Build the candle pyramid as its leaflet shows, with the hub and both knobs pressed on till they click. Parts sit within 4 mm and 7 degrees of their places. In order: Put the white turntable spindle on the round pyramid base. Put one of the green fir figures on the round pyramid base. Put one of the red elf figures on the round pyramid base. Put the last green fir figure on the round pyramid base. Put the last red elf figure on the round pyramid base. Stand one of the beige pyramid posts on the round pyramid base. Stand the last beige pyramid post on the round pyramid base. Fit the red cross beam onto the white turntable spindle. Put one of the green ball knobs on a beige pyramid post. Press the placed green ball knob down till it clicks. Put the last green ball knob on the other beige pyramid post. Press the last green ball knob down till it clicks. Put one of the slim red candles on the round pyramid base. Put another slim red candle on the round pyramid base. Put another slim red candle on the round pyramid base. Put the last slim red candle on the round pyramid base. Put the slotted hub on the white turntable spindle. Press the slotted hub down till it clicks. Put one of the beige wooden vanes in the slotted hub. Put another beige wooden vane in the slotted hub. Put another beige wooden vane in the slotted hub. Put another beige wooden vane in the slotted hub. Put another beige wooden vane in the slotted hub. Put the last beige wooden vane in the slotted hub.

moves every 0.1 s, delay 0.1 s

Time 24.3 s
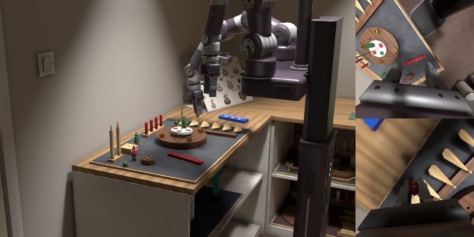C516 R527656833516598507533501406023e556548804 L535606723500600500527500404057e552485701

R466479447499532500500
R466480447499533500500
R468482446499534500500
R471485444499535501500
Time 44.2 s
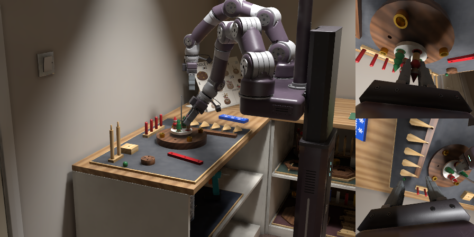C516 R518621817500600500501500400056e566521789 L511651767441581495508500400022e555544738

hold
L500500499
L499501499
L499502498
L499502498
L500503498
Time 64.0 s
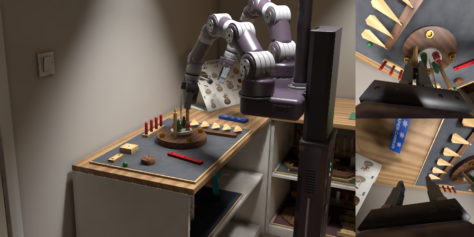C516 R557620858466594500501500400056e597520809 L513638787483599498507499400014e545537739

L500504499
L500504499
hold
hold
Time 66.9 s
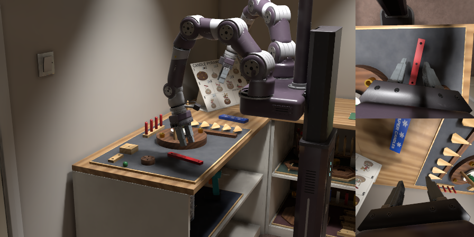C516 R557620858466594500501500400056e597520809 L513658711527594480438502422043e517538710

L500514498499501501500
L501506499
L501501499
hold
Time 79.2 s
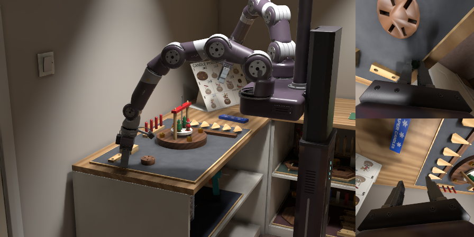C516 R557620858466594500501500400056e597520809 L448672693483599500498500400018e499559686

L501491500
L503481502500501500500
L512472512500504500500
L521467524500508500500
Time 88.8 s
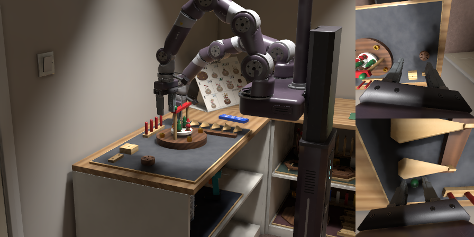C516 R498672837483599504474500404040e553571804 L491622707500600500435500424057e531509691

R501498499501501500460
hold
R500499500500500500500
hold
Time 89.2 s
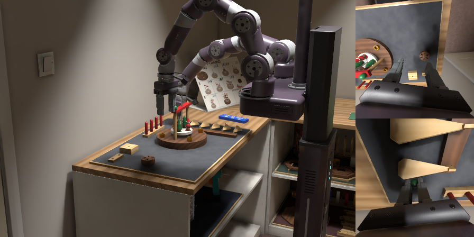C516 R499672837483598505473501404019e552570804 L491622707500600500435500424057e531509691

hold
hold
R501491499
R502481497
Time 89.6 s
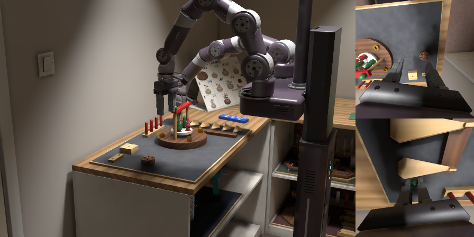C516 R498672837483599505473500404019e553571804 L491622707500600500435500424057e531509691

R504468488500499500500
R506459478
R508455467500498500500
R510457460499497499500
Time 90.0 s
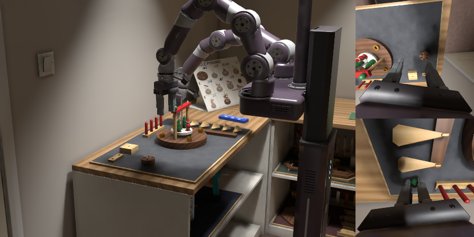C516 R499660832483598505474501403019e553556801 L491622707500600500435500424057e531509691

R511457456499497499500
R511457456499497499500
R511458456499497499500
R511458456499497499500 L501499500500500500500
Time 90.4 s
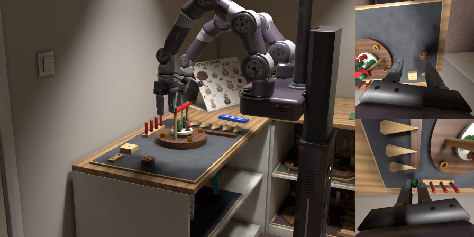C516 R504641815482598505478501402019e557535790 L491622707500600500435500424057e530509691

R512458456
R512459457499498499500
R513469460499498499500
R513483465499498499500
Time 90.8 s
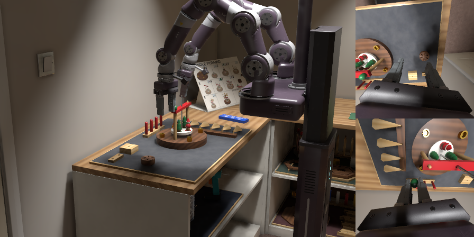C516 R508624796482598504481501402019e565518778 L491622707500600500435500424057e530509691

R510502478
R505515492
R501515499
R500509500
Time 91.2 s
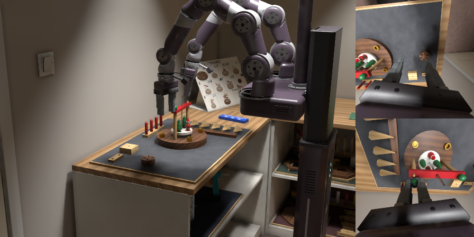C516 R512623786484599503483500401019e567515773 L491622707500600500435500424057e530509691

R501504499
R502501499 L502499499
hold
hold
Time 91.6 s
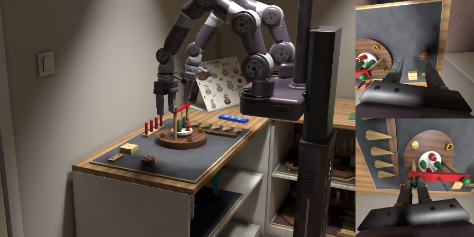C516 R512626786483599503483500402019e566517773 L491622707500600500435500424057e530509691

hold
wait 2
R502501500
R502502500
R501503500
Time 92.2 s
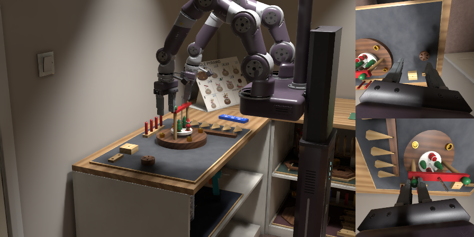C516 R512626786483599503483500401019e566517773 L491622707500600500435500424057e530509691

R501503500
R501504500
R501504500
R501504500
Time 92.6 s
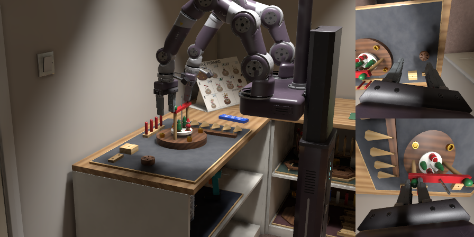C516 R512628786483599503483500402019e565518774 L491622707500600500435500424057e530509691

R501503500
hold
hold
hold
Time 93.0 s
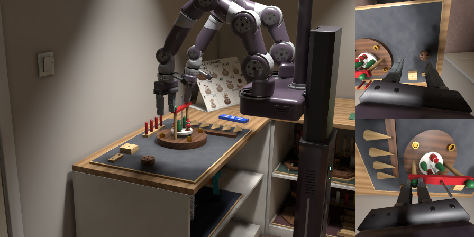C516 R512629787483599503483500402019e564519774 L491622707500600500435500424057e530509691

R501500500500500500511
hold
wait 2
R501496499
R500490500
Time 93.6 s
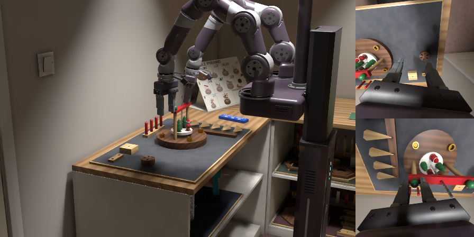C516 R512630787484599503483500402030e564519774 L491622707500600500435500424057e530509691

R498487500
R496487500
R496490500
R498495500
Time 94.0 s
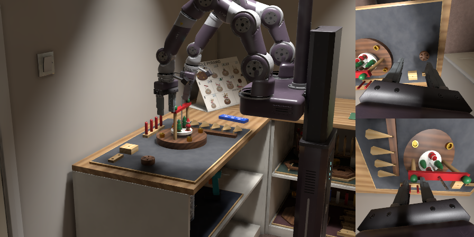C516 R511625787483599503483500402030e566517773 L491622707500600500435500424057e530509691

R500498500
hold
R501499500500500501470
hold
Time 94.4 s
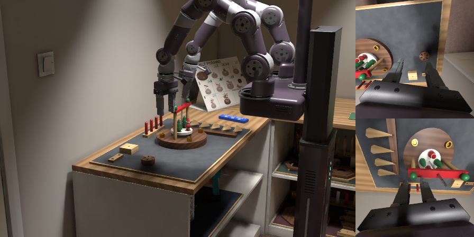C516 R510624787484599503483500401030e566516773 L491622707500600500435500424057e530509691

hold
hold
R501502500
R501506500
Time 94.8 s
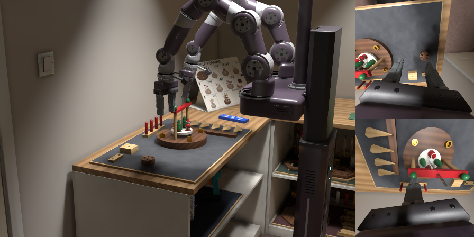C516 R510624787483598503483500402000e566516773 L491622707500600500435500424057e530509691

R501508500
R502510499
R503513500500500499500
R503515500
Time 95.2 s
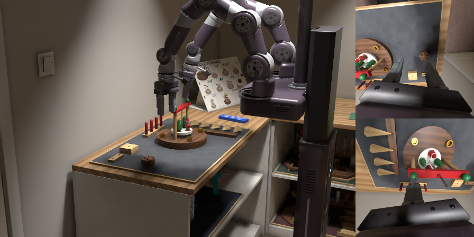C516 R510625787482598503483500402000e565517773 L491622707500600500435500424057e530509691

R503515500
hold
R503513500
R503508500
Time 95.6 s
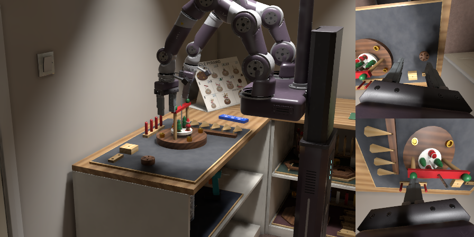C516 R510625787482598504483501402000e565517773 L491622706500600501435500424057e530509691

R503503500
R502498500
R501496500
hold
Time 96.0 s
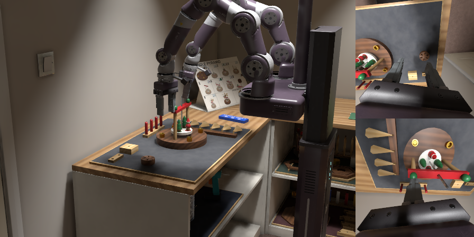C516 R510625787483599503483500401000e565517773 L490622707500600500435500424057e530509691

R502497499
hold
hold
R498492503
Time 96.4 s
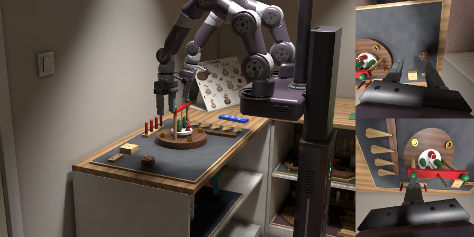C516 R510624787483599503483500402000e566516773 L491622707500600500435500424057e530509691

R493487508500502500510
R482499519500505500500
R471516531500508500519
R464527539500509500500
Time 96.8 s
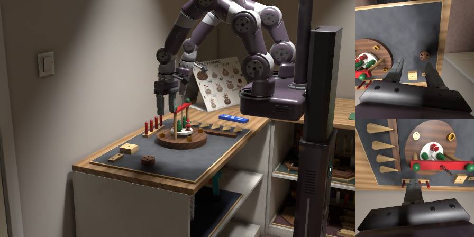C516 R505623792484599504478500402000e564517775 L491621707500600500435500424057e530509691

R461530542500509501527
R462530542501510501500
R464530540501510501505
R470531533501508501500
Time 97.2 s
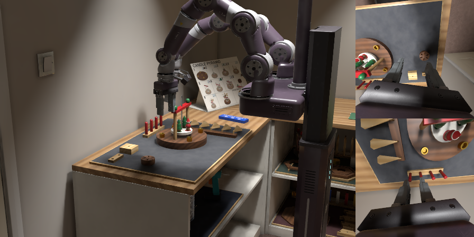C516 R488636810485599506464500407032e551536785 L490622707500600500435500424057e530509691

R478530524501505502500
R489525513501503502500
R497519504
R500510500
